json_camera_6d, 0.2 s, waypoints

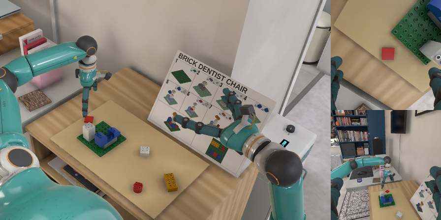R 92 -5 977, -62 -52 59, 79 -38 49, 126, tips 0 -75 146, 12 74 147, -12 74 147. L -283 -39 1551, -9 74 67, -5 67 -74, 126, tips 0 75 146, 12 -73 147, -12 -74 147. Base. Camera 1140, 9 -74 -67
{"right": {"position": [0.092, -0.005, 0.977], "rotation": [0.031, -0.769, -0.639, 0.787, -0.375, 0.490], "gripper": 0.126, "thumb": [0.000, -0.075, 0.146], "index": [0.012, 0.074, 0.147], "middle": [-0.012, 0.074, 0.147]}, "left": {"position": [-0.283, -0.039, 1.551], "rotation": [0.995, 0.100, 0.026, -0.048, 0.666, -0.745], "gripper": 0.126, "thumb": [0.000, 0.075, 0.146], "index": [0.012, -0.073, 0.147], "middle": [-0.012, -0.074, 0.147]}, "base": [0.000, 0.000, 0.000]}

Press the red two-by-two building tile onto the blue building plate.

{"right": {"position": [0.092, -0.005, 0.976], "rotation": [0.031, -0.769, -0.639, 0.787, -0.375, 0.490], "gripper": 0.126, "thumb": [0.000, -0.075, 0.146], "index": [0.012, 0.074, 0.147], "middle": [-0.012, 0.074, 0.147]}, "left": {"position": [-0.284, -0.036, 1.553], "rotation": [0.995, 0.100, 0.026, -0.048, 0.666, -0.745], "gripper": 0.121, "thumb": [0.000, 0.067, 0.146], "index": [0.012, -0.066, 0.147], "middle": [-0.012, -0.066, 0.147]}, "base": [0.000, 0.000, 0.000]}
